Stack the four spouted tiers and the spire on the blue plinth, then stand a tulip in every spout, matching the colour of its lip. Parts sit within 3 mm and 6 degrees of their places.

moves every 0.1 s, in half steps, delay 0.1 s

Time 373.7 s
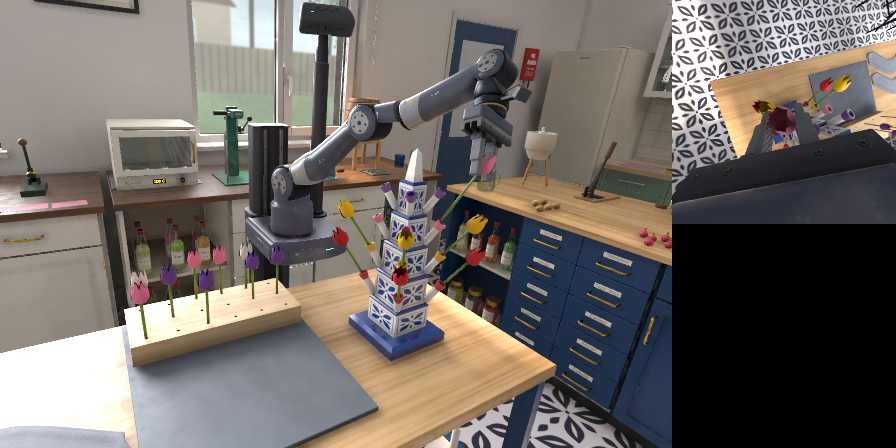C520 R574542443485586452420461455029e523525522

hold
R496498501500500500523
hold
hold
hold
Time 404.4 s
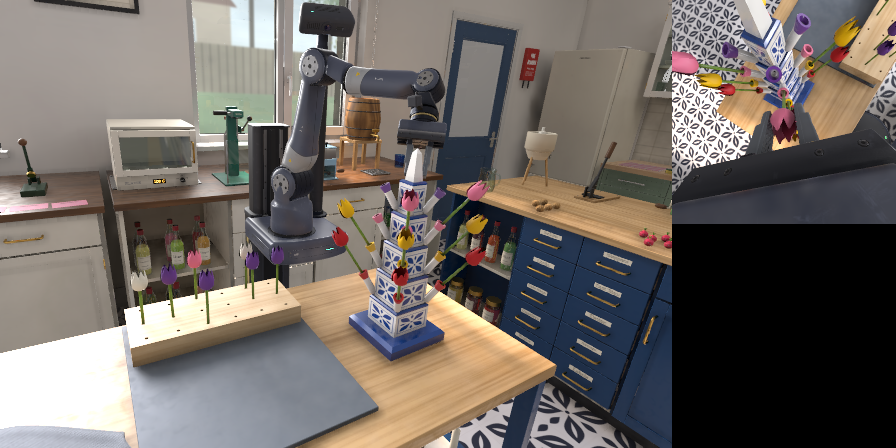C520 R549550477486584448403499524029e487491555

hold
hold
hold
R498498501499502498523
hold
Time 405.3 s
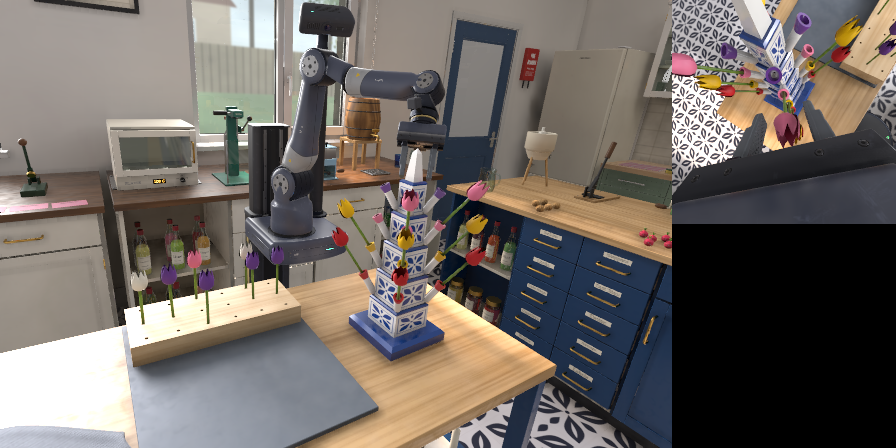C520 R549551477486584448403499524052e487492555

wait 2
R501482514
R505464526
R504452535
R498450534502500499500
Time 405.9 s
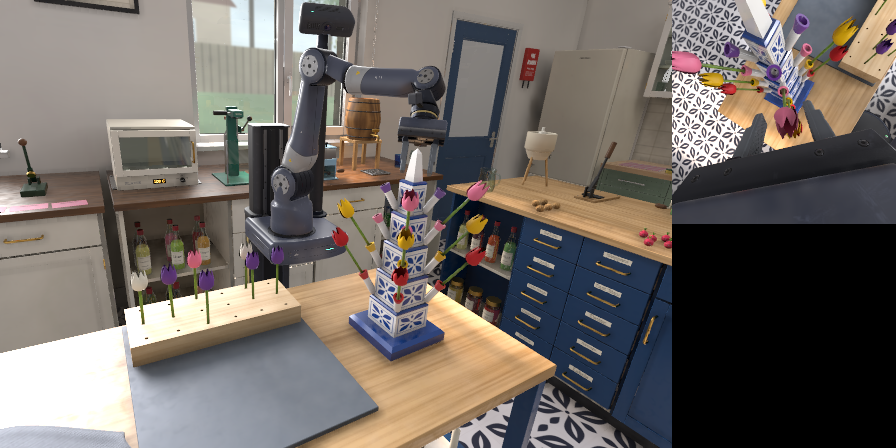C520 R550547480486584448403499524052e487491556

R474454522504504495500
R445464506506510491500
R413480490509514486500
R391496482514516485500
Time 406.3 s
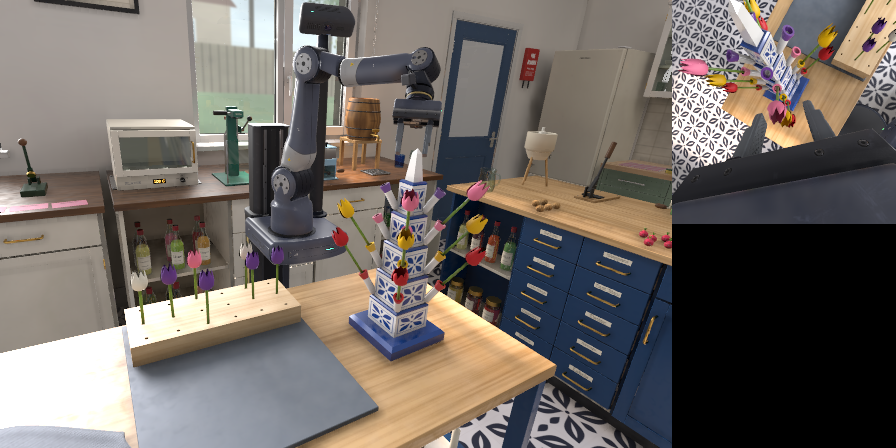C520 R544538484488586450404502528052e480490560

R382514476514516485500
R384532472513516488493
R391546472514516492500
R394554472514516495500
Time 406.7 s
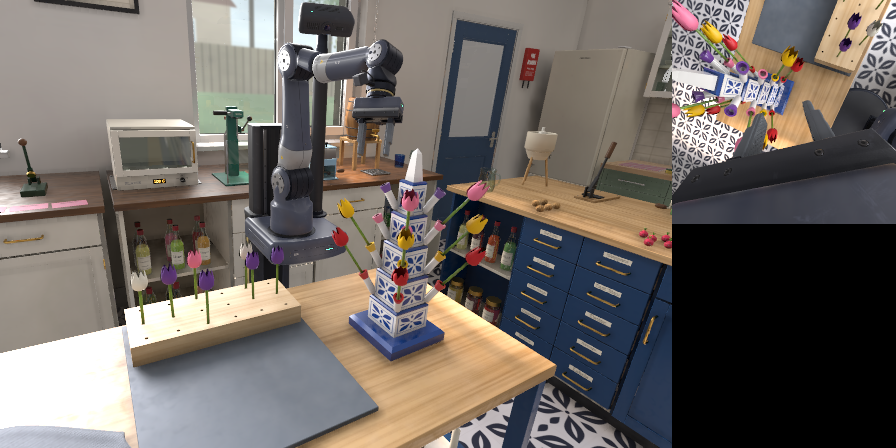C520 R520540479492591460409510539047e469488567

R394556472512516493500
R391556472512516493500
R392552473512516493500
R392550473514516495500
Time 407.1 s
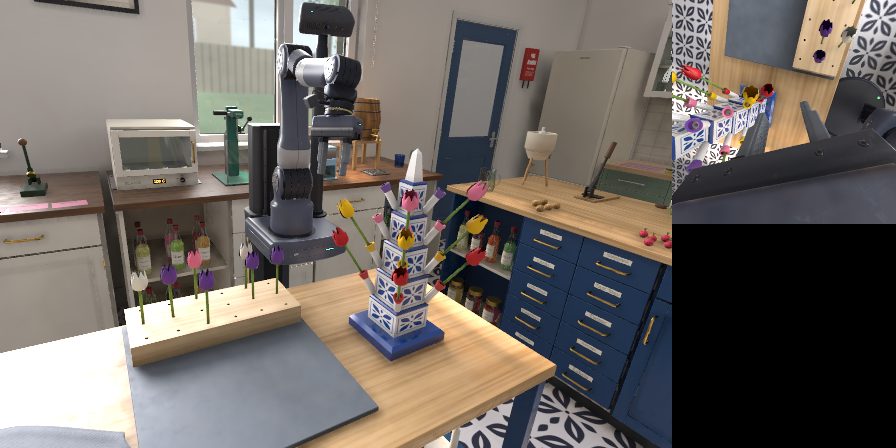C520 R497553473493595471415510551045e468488568

R391548472514516495500
R393548470512516496500
R390550470511518494500
R393552470511518494500
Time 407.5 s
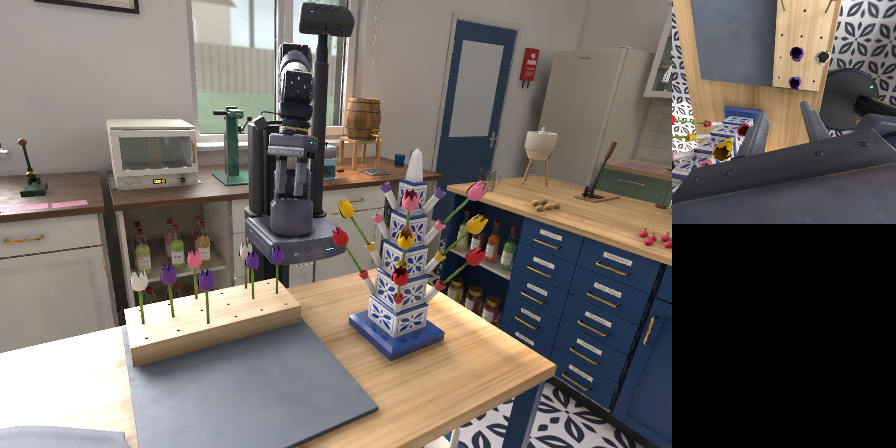C520 R473564467495598481422508562045e468489561

R391554472512516496500
R396552471510516497500
R393552470510516497500
R396550471512516499500
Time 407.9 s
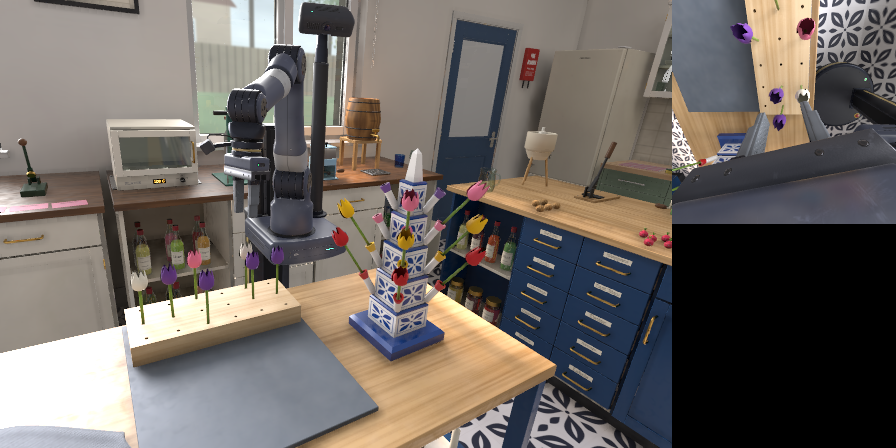C520 R449575460498600490431506572045e464491546

R401550474512516499500
R413550478509512498500
R444544485504508499500
R470536493503506500500
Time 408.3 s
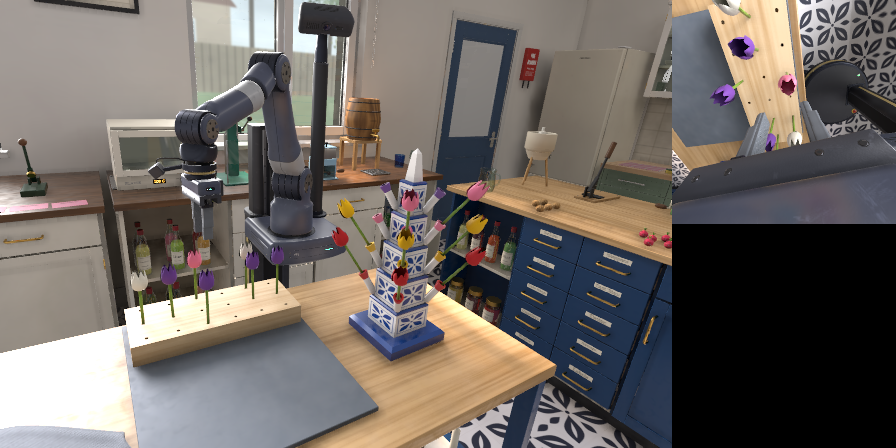C520 R428587455500600499439501580045e454498530

R489518498
R497506500
hold
hold
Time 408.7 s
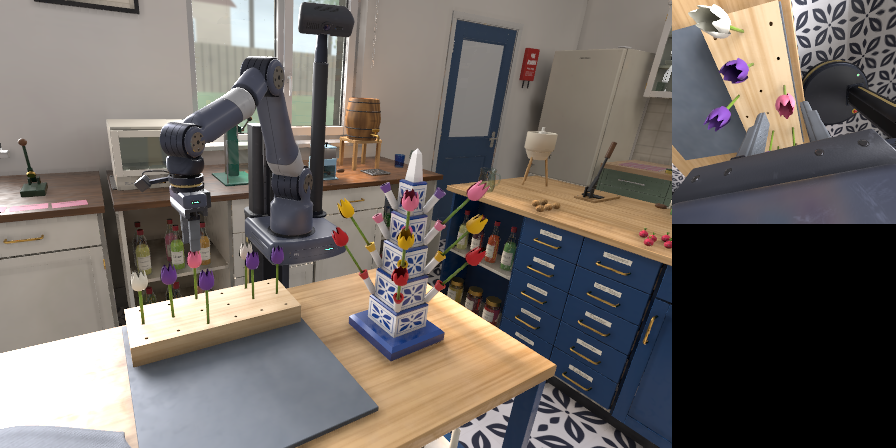C520 R423592454500600500442500581045e451500527

hold
hold
R503498500
R504498502
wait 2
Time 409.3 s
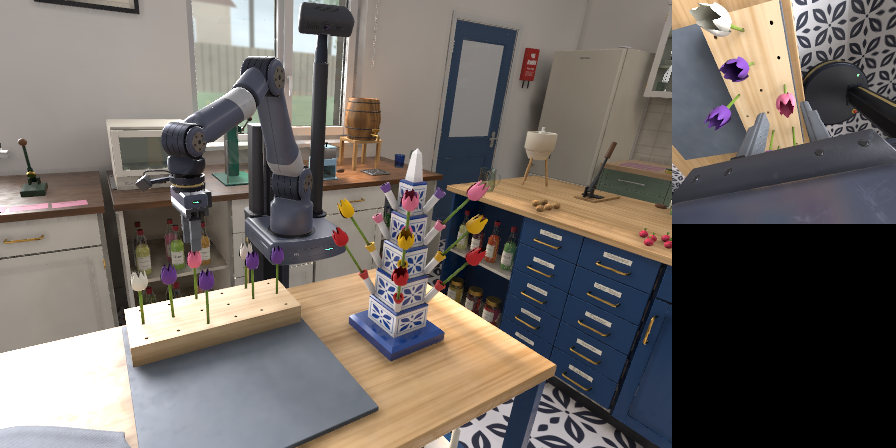C520 R424592454500600500442500581045e452500527

hold
R502514503
R502530503
R502544503
R501552502
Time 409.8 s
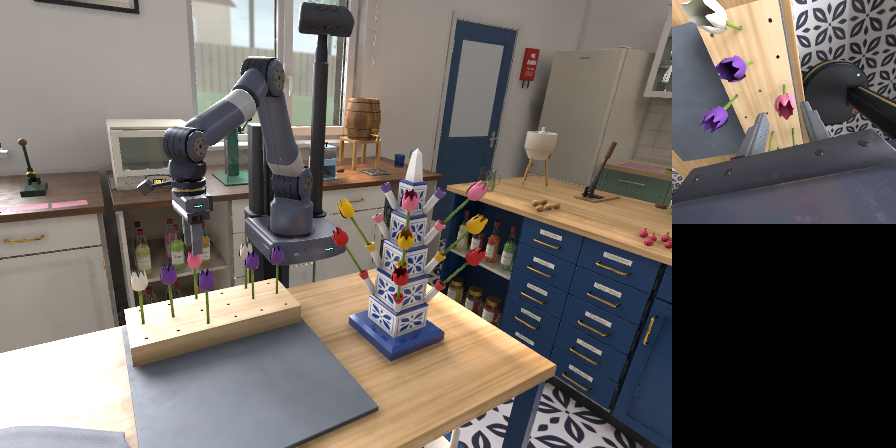C520 R424595454500600500441500581045e451501526

R500546503
R498532501
R501514502
R501504502
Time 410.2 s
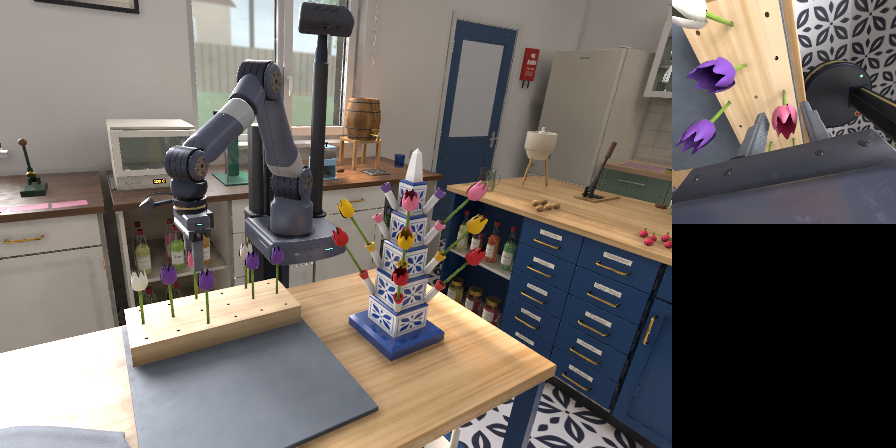C520 R424605454500600500441500581045e450503523

hold
R500498500500500500483
hold
hold
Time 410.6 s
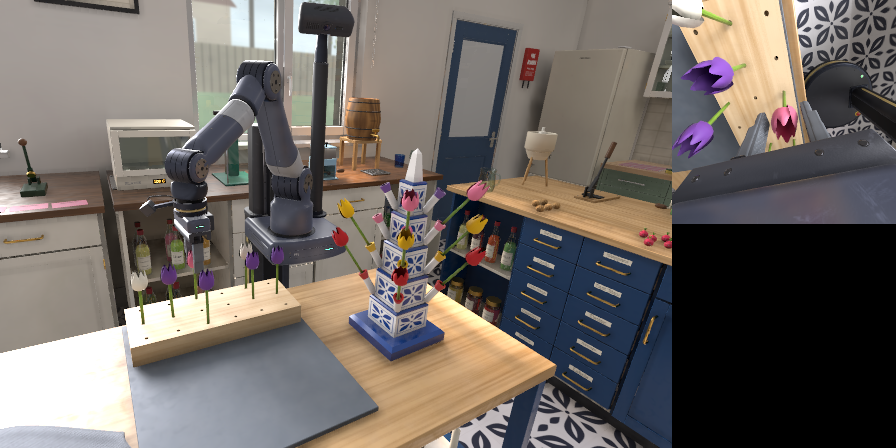C520 R424605454500600500441500581041e450503522

hold
hold
hold
R500476503
R501452502
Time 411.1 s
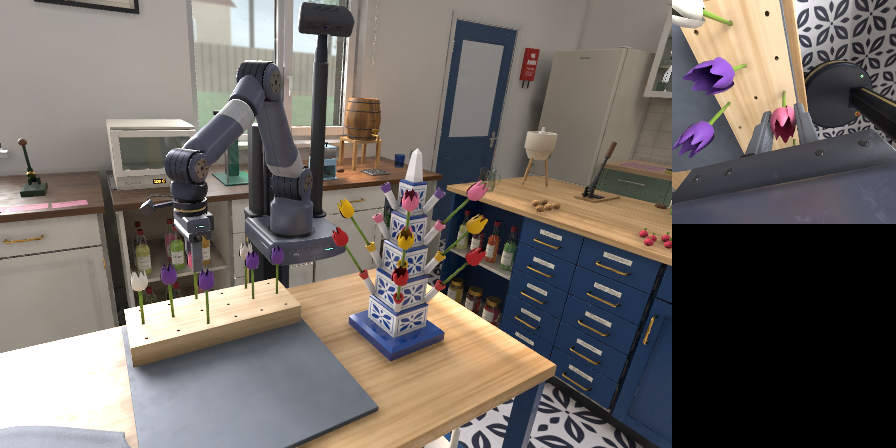C520 R424605454500600500441500581029e450503522

R503432500
R510424500499500498500
R535422494494500492500
R565424486490502487500
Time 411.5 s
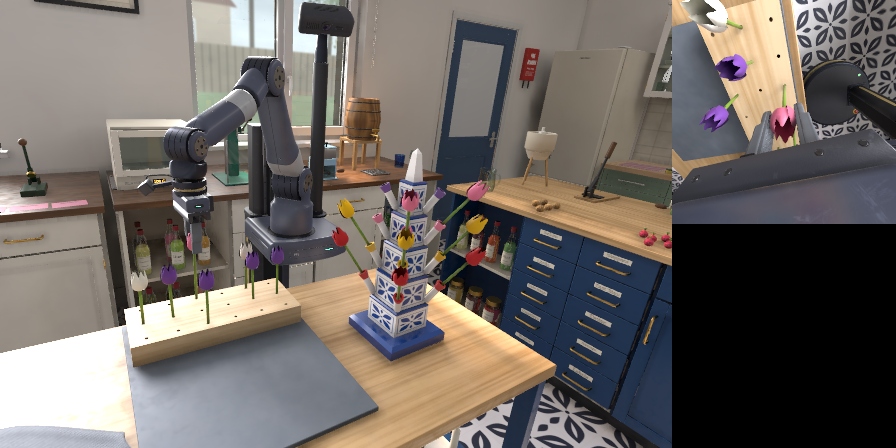C520 R425592454500600500442501581029e452500527

R590426483487502482500
R602426483487502480500
R606422488489504478500
R608420491490504477500
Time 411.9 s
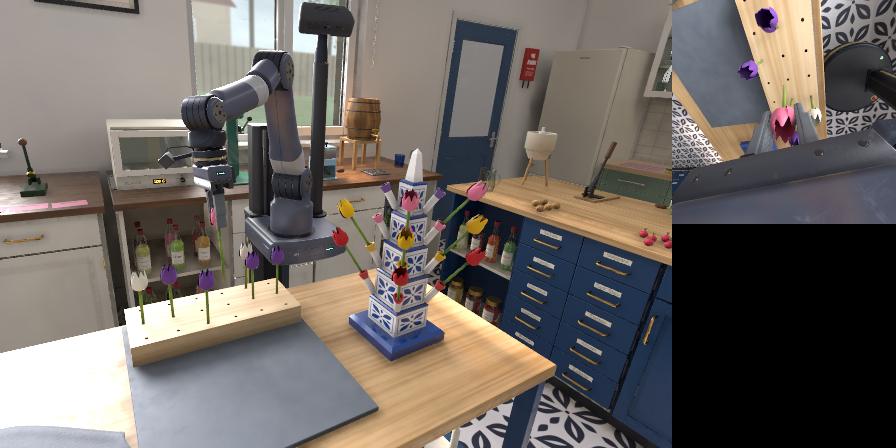C520 R443575450512599491443515581029e458495535

R610422497492502476500
R610426503494500475500
R611426504495502474500
R612426503495502474500
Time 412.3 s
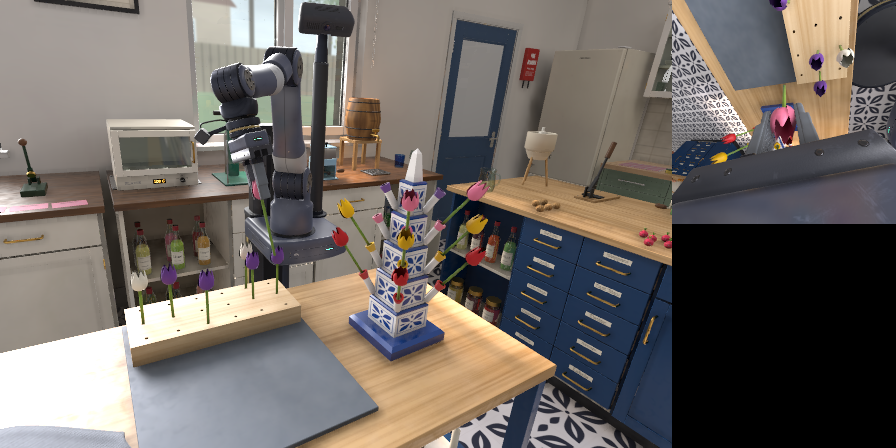C520 R467558450528595484449529581029e463492542

R612426503496502475500
R610428507499502476500
R604440525504500479500
R593460540508498484500
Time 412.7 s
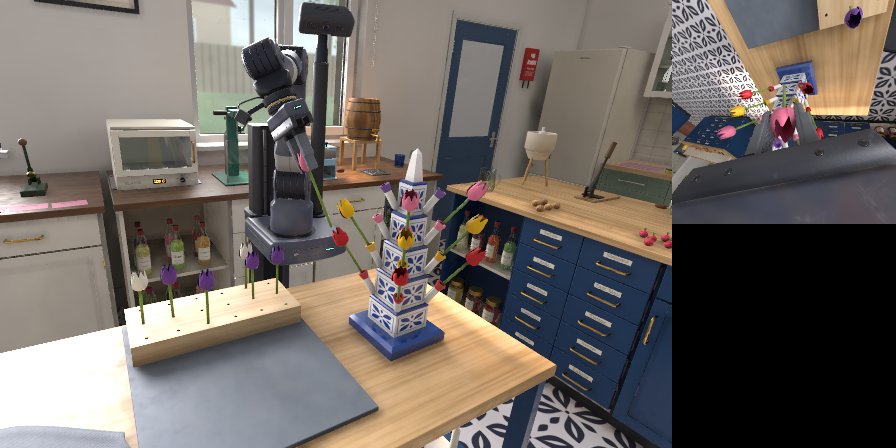C520 R491542451544588482456539581029e467491546

R569484536508498491500
R545502524508498494500
R520508510
R505504504502500499500
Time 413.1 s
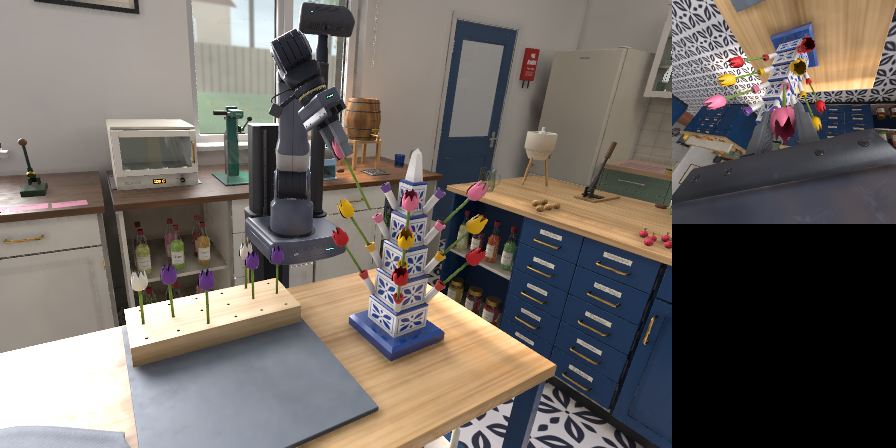C520 R507538458551585487458538583029e469490550

hold
hold
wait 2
R497500500
hold
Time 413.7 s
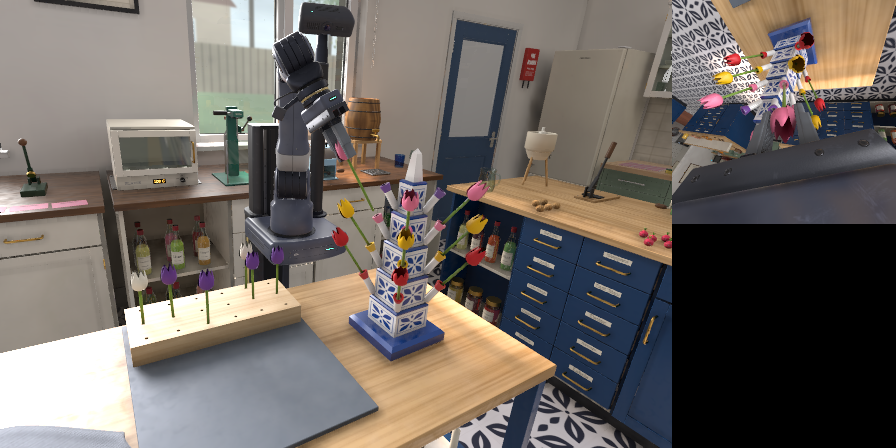C520 R508539458552585488458537583029e469490550

hold
hold
R503506500500500497500
R507514500499500496500
R512520499499500496500
